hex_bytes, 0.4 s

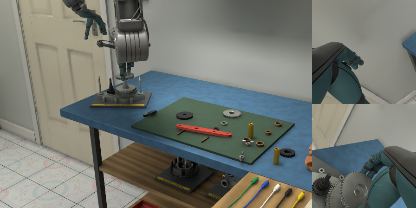R -157 548 1680, 0 100 2, 13 -1 99, 68, tips 15 4 124, 24 87 125, 7 87 125, -10 43 56. L -322 461 2059, 0 100 1, -70 1 -72, 96, tips 15 12 123, 21 -106 124, 4 -106 125, -13 -107 122. Base. Camera 1473, -2 38 92, 100 5 0

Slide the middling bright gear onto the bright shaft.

7FA7F885C81C808801729800800800800800800800800800800800800800800800800800800000800800800800800800800800800800800800800800800
